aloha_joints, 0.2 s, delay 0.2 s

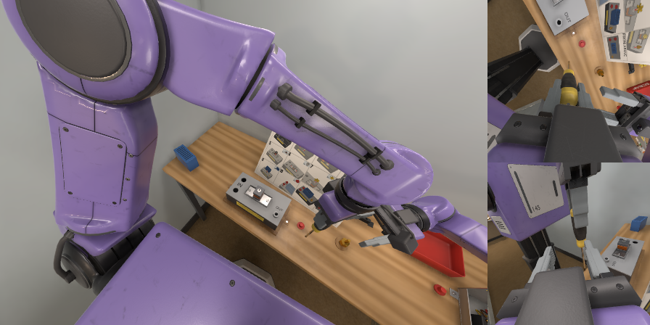R joints 105 65 52 104 143 107 30, 348 -175 260, -60 80 -5, 80 60 0, 56. L joints 152 -4 61 105 -6 -69 136, 321 -89 288, 0 -1 -100, 70 -71 1, 29. Torso joints 801. Base. Camera 116 32 688, 54 27 -80, 45 -89 0
[2.659, -0.078, 1.061, 1.834, -0.107, -1.205, 2.365, 0.30, 1.833, 1.137, 0.901, 1.820, 2.501, 1.872, 0.532, 0.59, 0.801, 0.000, 0.000, 0.000]

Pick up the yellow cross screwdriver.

[2.740, 0.067, 0.893, 1.947, -0.084, -1.194, 2.505, 0.00, 1.832, 1.136, 0.900, 1.821, 2.501, 1.870, 0.531, 0.59, 0.802, 0.000, 0.000, 0.000]
